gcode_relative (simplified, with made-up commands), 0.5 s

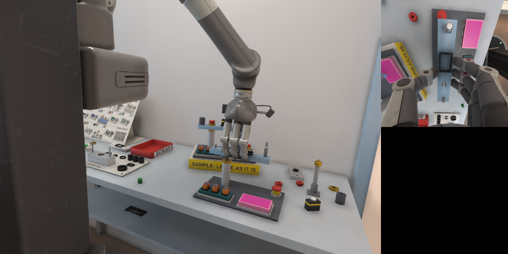R 486 -274 143, -2 1 -100, -98 22 2, 29, tips 0 -26 174, 30 25 177, 0 26 177, -30 26 177. Base. Camera -300 -292 385, 95 23 -21, 24 -97 4

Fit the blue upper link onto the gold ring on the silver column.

G91 G1 X0.2 Y0.8 Z-12.4 A0.0 B0.0 C0.0 S13.5
